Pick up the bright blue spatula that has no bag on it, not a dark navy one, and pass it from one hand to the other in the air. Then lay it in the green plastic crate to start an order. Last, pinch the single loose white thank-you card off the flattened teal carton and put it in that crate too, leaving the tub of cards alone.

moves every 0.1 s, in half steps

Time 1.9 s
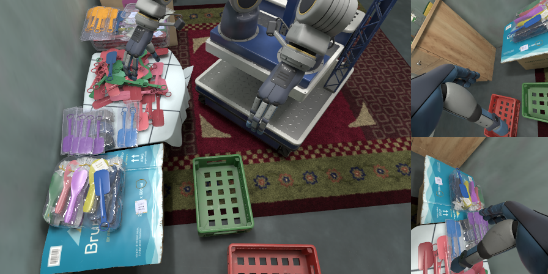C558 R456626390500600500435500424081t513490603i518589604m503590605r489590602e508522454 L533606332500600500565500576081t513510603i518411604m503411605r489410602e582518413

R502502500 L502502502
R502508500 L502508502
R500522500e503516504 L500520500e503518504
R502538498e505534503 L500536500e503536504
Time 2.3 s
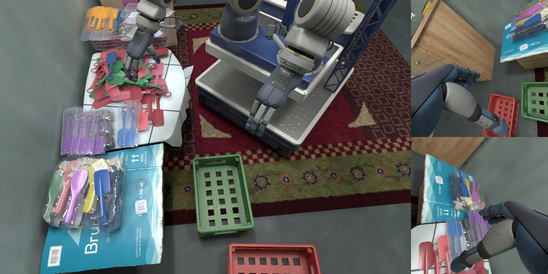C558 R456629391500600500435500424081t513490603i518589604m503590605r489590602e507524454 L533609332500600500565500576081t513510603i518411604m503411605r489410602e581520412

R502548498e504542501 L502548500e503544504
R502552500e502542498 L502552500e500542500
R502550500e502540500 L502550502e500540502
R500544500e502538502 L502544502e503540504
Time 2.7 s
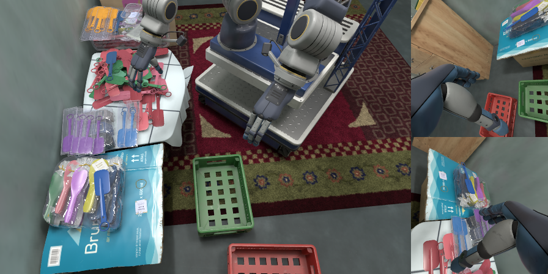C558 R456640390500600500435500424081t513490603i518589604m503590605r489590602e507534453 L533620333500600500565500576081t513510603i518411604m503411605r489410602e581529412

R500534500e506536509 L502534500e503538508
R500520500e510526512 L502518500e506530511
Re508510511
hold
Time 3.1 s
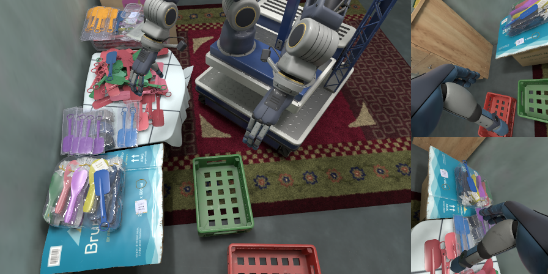C558 R456643390500600500435500424081t513490603i518589604m503590605r489590602e508540454 L533623332500600500565500576081t513510603i518411604m503411605r489410602e582536413

hold
hold
hold
R502502498m500498500
Ri498500500m500483498r500489501
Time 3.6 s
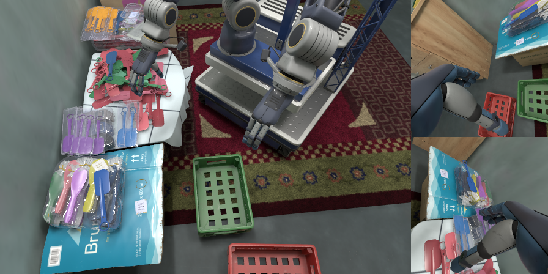C558 R456643390500600500435500424081t513490603i518589604m503588605r489589602e508539454 L533623332500600500565500576081t513510603i518411604m503411605r489410602e582535413

Ri496500500m500460486r500467495
Ri496500500m501453466r501449473
Ri497500500m502467462r502458459
Rm502487473r502480461
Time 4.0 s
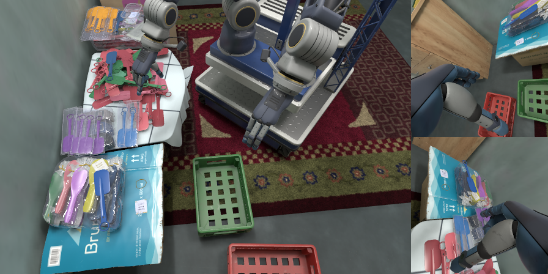C558 R456643390500600500435500424061t513490603i513589604m505538570r491535570e508539454 L533623332500600500565500576081t513510603i518411604m503411605r489410602e582535413

hold
Rm500500496
Rt500502501i500498501r500500497
R496508489500504500500t500509500i500491499
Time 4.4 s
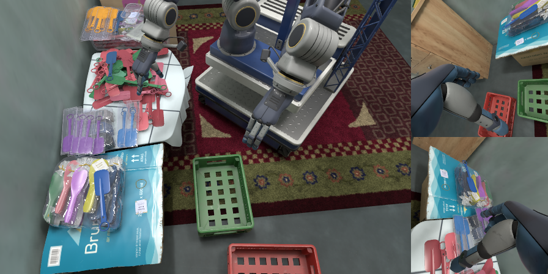C558 R455643390500600500435500424059t513490604i513587604m505537563r492534556e508539454 L533623332500600500565500576081t513510603i518411604m503411605r489410602e582535413

R487516472498508500500t500512496i500489496
R483520458498510500500t500512494i500487490
R477522449498512498500i500489488
R474524442496514499500i500490491
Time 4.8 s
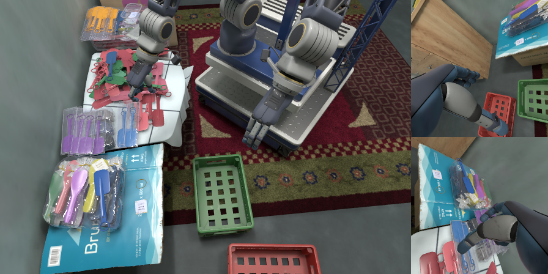C558 R451648380501600498429500430030t517511604i513569594m505537563r492534555e506542442 L533623332500600500565500576081t513510603i518411604m503411605r489410602e582535413

R471528436496516499500i501490496
R467532427496518499500t499495489i501491499
R464534419496520499500t499502487i501495500
R461536415496522499500t500509491i500496500 L500502500
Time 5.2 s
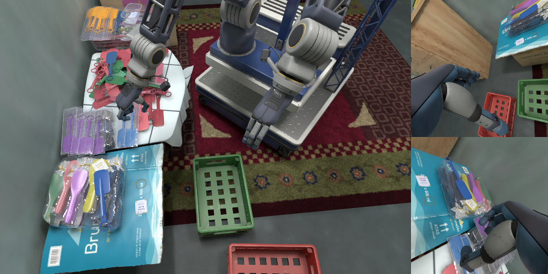C558 R443654363503600495419499441027t513509594i514560592m505537563r492534555e504550424 L533623332500600500565500576081t513510603i518411604m503411605r489410602e582535413

R461536415496522499500t501510495i500498500
R463536415496520499500t501509498
R463534417496520499500t500504499
R461534417496520499500e498570431
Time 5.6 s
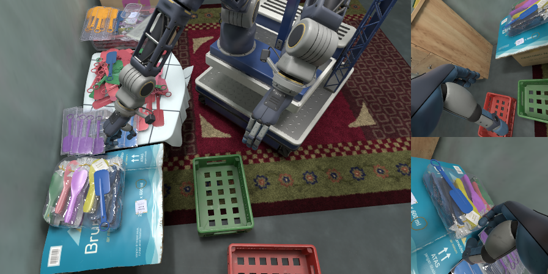C558 R435662344504600492411500455017t514518590i514558592m505537563r492534555e504565405 L533623332500600500565500576081t513510603i518411604m503411605r489410602e582535413

R461536417496520499500t500502500e495576436
R461536417496522499500t500502500i500497499m500500499e496582440
R465534419494520499500i500499500m500499500
R467534427496516501500i500501500
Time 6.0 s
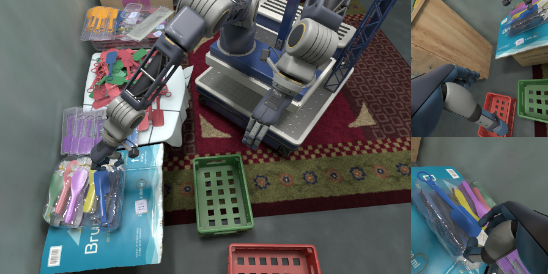C558 R426670326504599489405500469014t514520590i514557591m505536562r492534555e501583391 L533623332500600500565500576081t513510603i518411604m503411605r489410602e582535413

R470532434496514501500
R474530442496510501500i500501500m500501500
R475526452498508500500
R481522459498506500500
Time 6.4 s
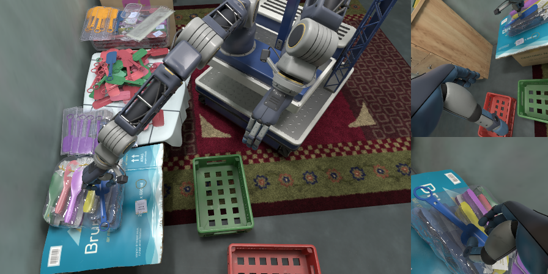C558 R421676313503599487403500476015t514520590i514558591m505537562r492534555e497603385 L533623332500600500565500576081t513510603i518411604m503411605r489410602e582535413

R487516472498504500500
hold
hold
hold
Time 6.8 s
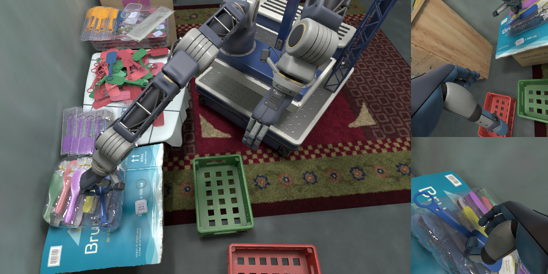C558 R420678311503599487403500477015t514520590i514558591m505537562r492534555e494610384 L533623332500600500565500576081t513510603i518411604m503411605r489410602e582535413

R500500500
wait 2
R501520492500494500500
R500538486500490498500
R499538492
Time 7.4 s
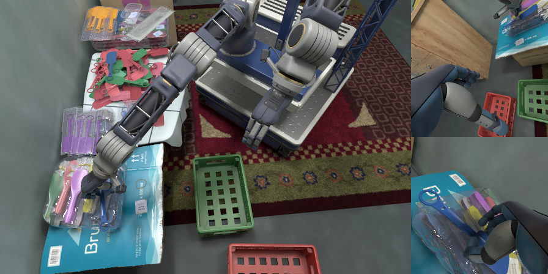C558 R419682309504599487404500474015t514520590i514558591m505537562r492534555e492615385 L533623332500600500565500576081t513510603i518411604m503411605r489410602e582535413

R499526496
hold
R500508502
Rt501500501
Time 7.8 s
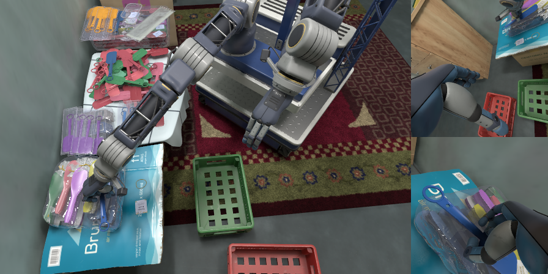C558 R419685308504599486404500473014t514520590i514558591m505537562r492534555e491618385 L533623332500600500565500576081t513510603i518411604m503411605r489410602e582535413

R502506502500500500500
hold
Ri500500501
R500506502
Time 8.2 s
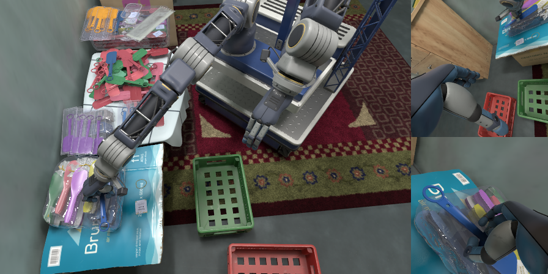C558 R419685308504599486404500473014t514521590i514558591m505537562r492534555e492617385 L533623332500600500565500576081t513510603i518411604m503411605r489410602e582535413

Rt501502501i500498501
Rt501505500i500495500
hold
Ri500495500
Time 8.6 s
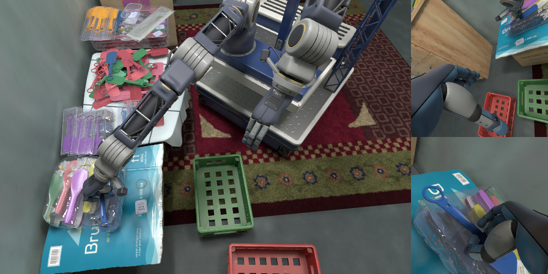C558 R419685308504599486404500473009t515524590i515554591m505537562r492534555e491617385 L533623332500600500565500576081t513510603i518411604m503411605r489410602e582535413

Ri501496500
Rt500502501i501496501
Rt499497501i500496501
Ri500496501
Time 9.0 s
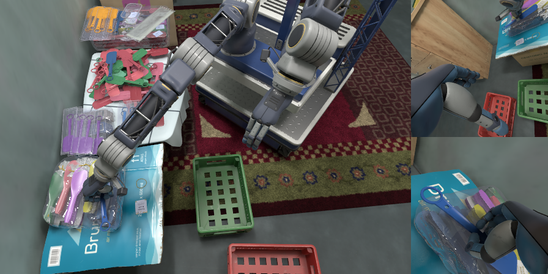C558 R419685308504599486404500473005t515526590i515550592m505537562r492534555e491617385 L533623332500600500565500576081t513510603i518411604m503411605r489410602e582535413

Ri500495500
Ri501495500
Rt500499500i500499500
Rt500503499i500499499m500500499
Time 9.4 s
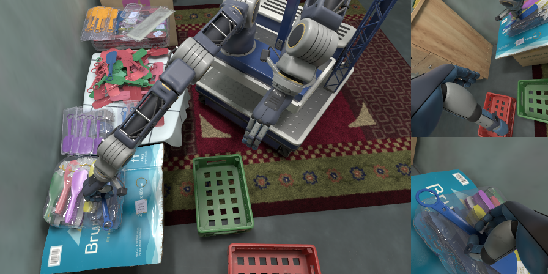C558 R419685308504599486404500473005t514523590i516546592m505537562r492534555e491617385 L533623332500600500565500576081t513510603i518411604m503411605r489410602e582535413

Rt500505499i500498498m500500497r500500498
R502500502
R500494502t501503499i501496498m500500497r500500498
R500484502m500500497r500500498
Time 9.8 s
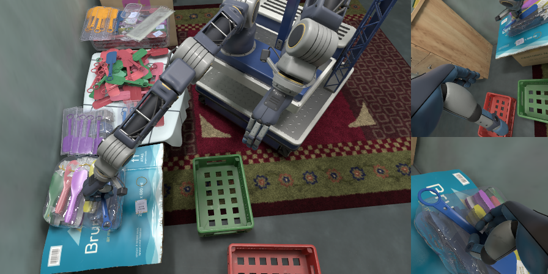C558 R419684309504599487404500473004t514526590i515547592m505537559r492534553e492617385 L533623332500600500565500576081t513510603i518411604m503411605r489410602e582535413

R503474504t500503498i501495497r500500498
R505468503t500502499i501495498m500500497r500500498
R505466507t499501499i500497498r500500498
R506464509m500500499r500501498
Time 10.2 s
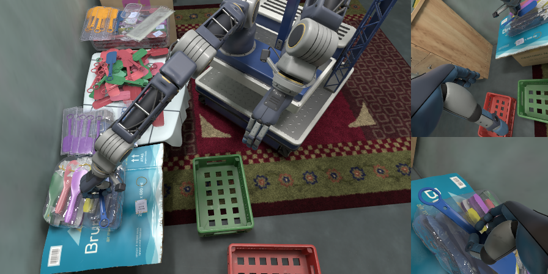C558 R420678310504599486404500473004t515525591i516547592m505537556r492534551e493610385 L533623332500600500565500576081t513510603i518411604m503411605r489410602e582535413

R508464511
R508476511
R503490506
hold
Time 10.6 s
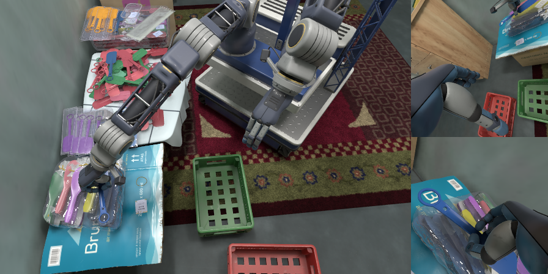C558 R421672311504599486404500473004t514525590i515547591m505537556r492535550e495604385 L533623332500600500565500576081t513510603i518411604m503411605r489410602e582535413

hold
R510496508496492501500 Lt500498501i500502501m500502500r500502500
R522490519492482503500 Lt500489501i500512501m500512500r500512500
R533482525489476504500 Lt500489501m500512500r500512500
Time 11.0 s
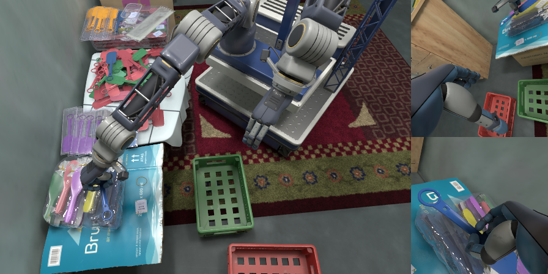C558 R423671313504599484406498467004t514525590i515547591m505537556r492535550e497597387 L533623332500600500565500576079t513507604i518416606m503414605r489414602e582535413

R540482530487470504500t500502499 Lt500487500i500511500m500512500r500512500
R542482533487468504500 Lt500489500i500510500m500511500r500511500
R542482533487468504500 L500502502t500495500i500503500m500502500r500506500
R542480531485468505500 L496504503499508504500t501481498i500511499m500507499r500505500
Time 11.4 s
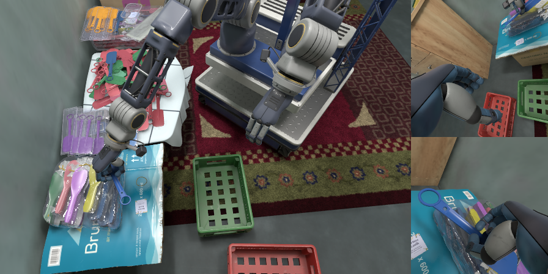C558 R432667320505597475416491446004t514525591i515547591m505537556r492535550e493579398 L533623332500600500565500576052t513493605i518429606m503428605r490429602e582535413

R542480531484468503500t500502498 L490506502499516508500t500495500i500502500m500502500
R542480531486468502500t500503498i501496498 L484506503498524513500t501481497i500511499m500508499
R542482531487468504500t500504498i501495498m500500499r500501499 L480506503497528515500t499506500i500498500m500501500
R542486531485466505500i501494498m500500498r500501498 L478508502497530515500
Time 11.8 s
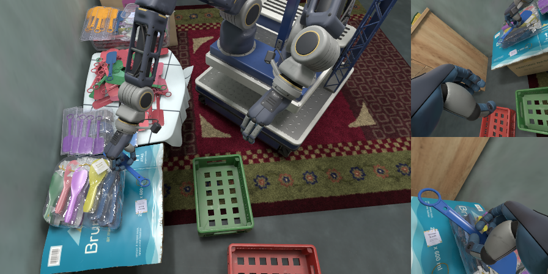C558 R442663326509594466432481429004t514526591i516547592m505537555r492535549e480571416 L529624333492600500576506564031t513479603i518437605m503434605r490431602e581536410

R540488532484466503500t500505497i501494497 L478508502497532515500t499511501
R540490532486468502500m500501498 L478508504497532517500
R540492532486468502500i501493496r500500499 L478508504497530517500
R540494532484468503500 L478508502497530515500
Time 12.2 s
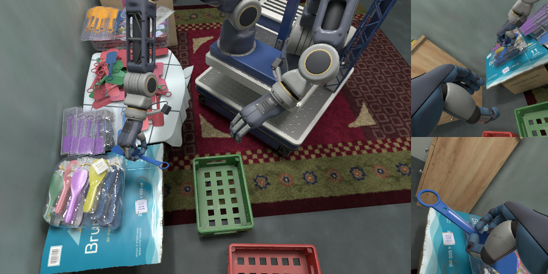C558 R452660332515590459452470417004t514526591i515547592m505538553r492536548e467573433 L524625333480598501588517545045t512489604i518432605m503432605r490431602e578537403

R538496534484468503500 L478506502497530515500
R540496532486468502500 L478506502497530517500
R540496532486468502500 L478508504497530517500
R540496532486466502500 L478508502498530514500
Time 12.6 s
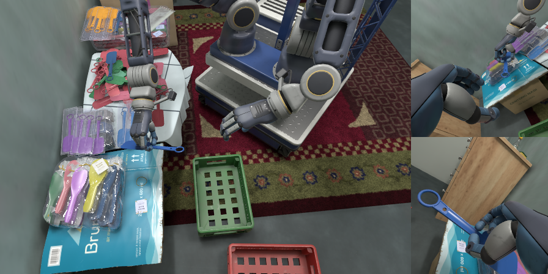C558 R461658339523586454475459412004t514526591i515547592m505538553r492536547e455584450 L518626334469595504593529523045t512490604i518432605m503432605r490431602e576539394

R540496532486466502500 L478508502498530514500
R540496532484468503500 L478508502497532517500
R540494530485470505500 L478508502497532517500
R540494530485470505500e482662560 L478508502498530514500
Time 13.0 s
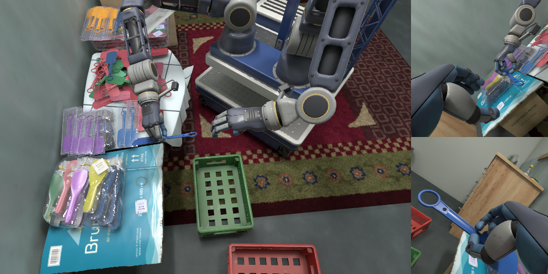C558 R470656346532581451498449414004t514526591i515547592m505538553r492536547e444613468 L513628334460591511592540500045t512490604i518432605m503432605r490431602e573544384

R540494530487468504500t500504497i501495497e497652541 L478508502498530514500
R542494531486466502500t500504498e508632525 L476508502497530515500
R542494531484466503500t500501498i501497498m500500501e514606512 L476506502497530517500
R542494529485468505500m500499502r500500501e516586501 L478506502499530516500
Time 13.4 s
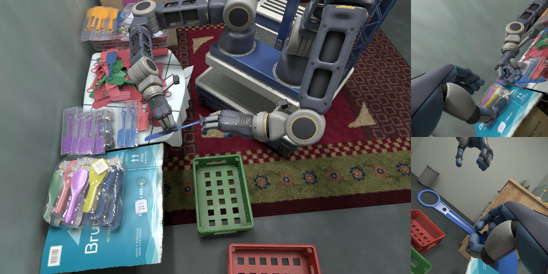C558 R479654353541577451520440422004t514526591i515547592m505538553r492536547e446642475 L507629335453586519584550478045t512490604i518432605m503432605r490431602e570549374

R542494529487468504500t500502498r500499502e513560496 L476510504498530514500
R542494529487468504500t500502499e509534494 L471512511497530515500
R542494529485468505500m500500501e505518495 L469516518497530515500
R542494529485466505500t500501499m500500501r500500501e503512493 L462522527499530516500
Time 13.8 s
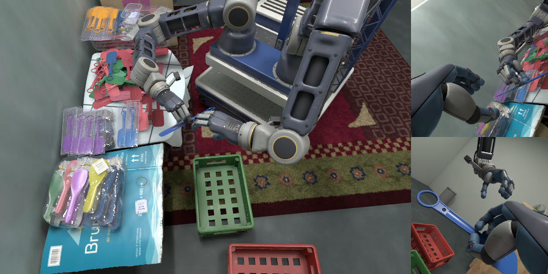C558 R488653359550573454540433437004t514526590i516547592m505537555r492535549e448653475 L501631337450581529570558459045t512490604i518432605m503432605r490431602e566556366

R539494528487468504500e500504490 L461526533498530514500
R534494522488474502500e498496490 L465524533498524513500
R527496518492478501500e494488491 L472520527498518511500
R516498509496488503500e495488493 L485512517499510506500
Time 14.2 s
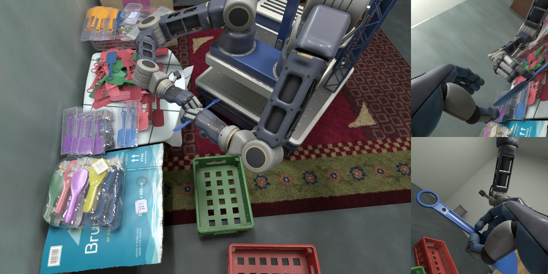C558 R496651364557571458553429453004t514526590i516547592m505537555r492535550e448653473 L493636344448577538555564446045t512490604i518432605m503432605r490431602e561563360

R505500503e497492496
Re498492500
hold
hold
hold
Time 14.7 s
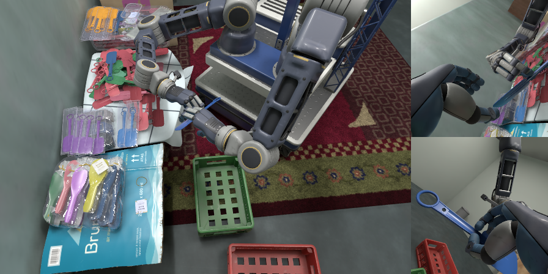C558 R497651365557571459554430454004t514526590i516547592m505537555r492535550e448653473 L492636345448576538554564446045t512490604i518432605m503432605r490431602e560563360

L492516510501502506500t500494500i500505500m500505500r500505500
L483532517502504512500
L477538520502504510500t500494500i500505500r500505500
L477536520501502506500t500496500i500505500m500504500r500505500
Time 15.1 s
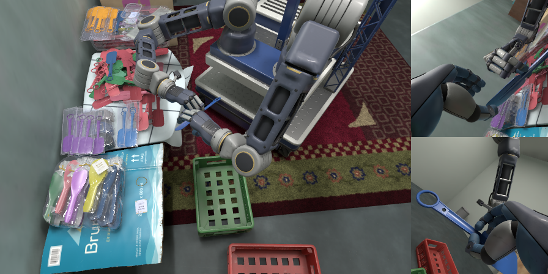C558 R497651365557571459554430454004t514526590i516547592m505537555r492535550e448653473 L490641347445573540549568445036t512485604i518436605m503436605r490435602e558567357

L475536521t500496500i500505500m500504500r500505500
L475532521t500496500i500505500m500504500r500505500
L486520513t500496500i500505500m500504500r500505500
Lt500496500i500505500m500504500r500505500
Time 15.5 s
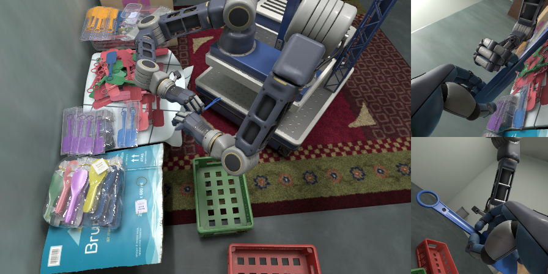C558 R497651365557571459554430454004t514526590i516547592m505537555r492535550e448653473 L484648352444572541548569445025t512480605i518443605m504441605r490442602e555571355

Lt500496500i500505500m500504500r500505500
Lt500496500i500505500m500504500r500505500
Lt500496500i500505500m500504500r500505500
Lt500495500i500505500m500504500r500506500
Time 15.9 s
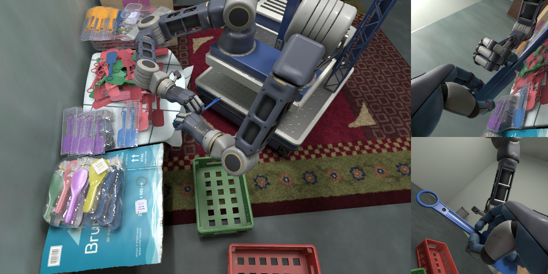C558 R497651365557571459554430454004t514526590i516547592m505537555r492535550e448653473 L484648352444572541548569445015t513475605i518449605m504446605r490448602e555571355

Lt500495500i500505500m500504500r500506500
Lt500495500i500505500m500504500r500506500
Lt500495500i500506500m500504500r500506500
Lt500495500i500505500m500504500
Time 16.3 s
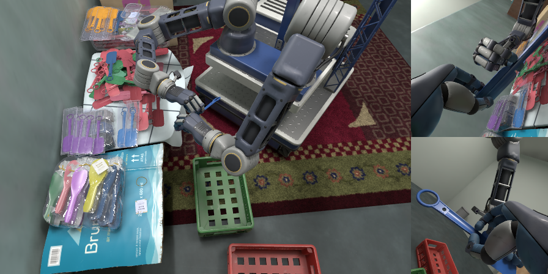C558 R497651365557571459554430454004t514526590i516547592m505537555r492535550e448653473 L484648352444572541548569445004t513470605i518455606m504451605r489455603e555571355

Lt500495500m500504500
Lt500499499m500505500
Lt500500499m500505500
Lt501492498i500506498m500500499r500502499
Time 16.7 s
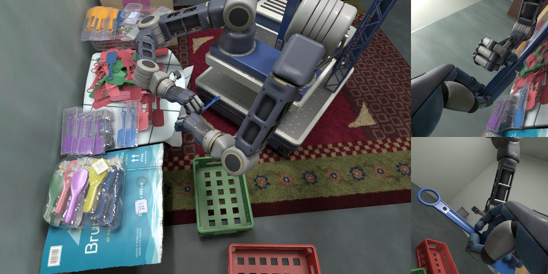C558 R497651365557571459554430454004t514526590i516547592m505537555r492535550e448653473 L484648352444572541548569445000t513469605i518457606m504456605r489457603e555571355

Rt500501500i500498499 Lt501483494i499509496m500501498r500503499
Ri500499500 Lt502476490i498513494m500502497r501503498
Rt500499500i500501500 Lt502477490i498514494m500503498r501504498
Rt500496500i500504500
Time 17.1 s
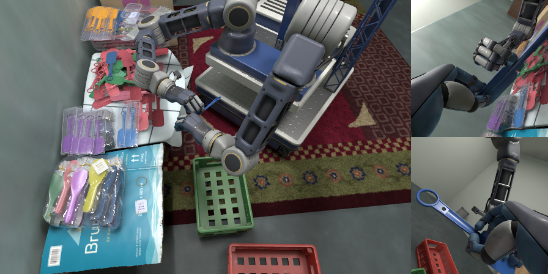C558 R497651365557571459554430454004t514526590i516547592m505537555r492535550e448653473 L484648352444572541548569445000t513467605i522458606m503457603r490458602e555571355

Rt500494500i500506500
Rt499487501i498519500m500500503r500499503
Rt497489501i497518500m500500505r500499504
Rt498492500m500500505r500499504
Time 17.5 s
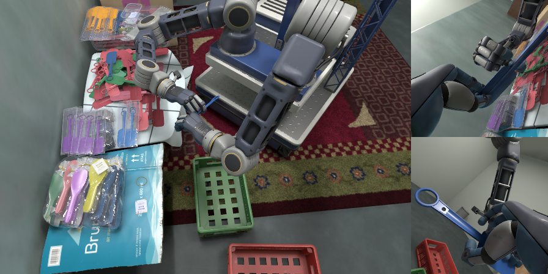C558 R497651365557571459554430454024t513514591i514563592m505537558r492534552e448653473 L484648352444572541548569445000t513467605i519458606m503457603r490458602e555571355

Ri499505499m500500504r500500503
Rr500500502
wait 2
R498500502
R491490508e493476509
